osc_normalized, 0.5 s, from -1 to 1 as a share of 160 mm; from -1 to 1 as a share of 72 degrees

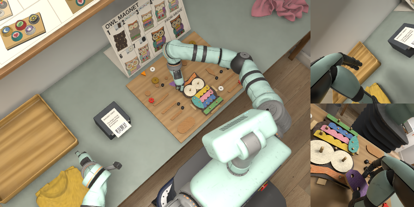R 474 -192 53, 10 -4 -99, -89 45 -11, 20, tips 13 15 91, 15 58 91, 6 37 56. L 401 334 230, -1 0 -100, -100 0 1, 81, tips 13 10 103, 18 -89 104, 3 -90 105. Base. Camera 76 344 1431, 27 -27 -93, -67 -74 2

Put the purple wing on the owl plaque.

[-0.191, -0.176, -0.001, -0.007, -0.003, 0.439, 0.59, 0.000, 0.000, 0.000, 0.000, 0.000, 0.000, 0.000, 0.000, 0.000, 0.000, 0.000, 0.000, 0.000, 0.000, 0.000, -1.00, 0.000, 0.000, 0.000, 0.000, 0.000, 0.000, 0.000, 0.000, 0.000, 0.000, 0.000, 0.000]
